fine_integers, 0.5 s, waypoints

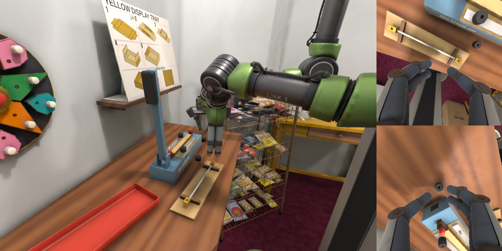R 473 -220 66, -4 2 -100, -89 46 5, 30, tips 0 -24 145, 12 23 147, -12 22 146. L 371 58 118, 0 0 -100, 26 -97 0, 30, tips 0 24 145, 12 -23 146, -12 -23 146. Base. Camera 272 569 382, 31 -88 -35, -94 -34 2
47312,-21959,6578,16249,-26578,-689,2953,0,-2395,14517,1152,2292,14665,-1151,2245,14624,37067,5813,11771,-31128,-4101,9,2991,0,2397,14479,1152,-2309,14646,-1152,-2301,14616,0,0,0

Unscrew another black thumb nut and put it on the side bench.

47213,-22132,6592,16261,-26597,-703,2927,0,-2348,14511,1152,2280,14670,-1151,2172,14621,36941,5630,11827,-31110,-4098,-16,2967,0,2404,14475,1151,-2319,14640,-1152,-2311,14610,-2286,-4951,2
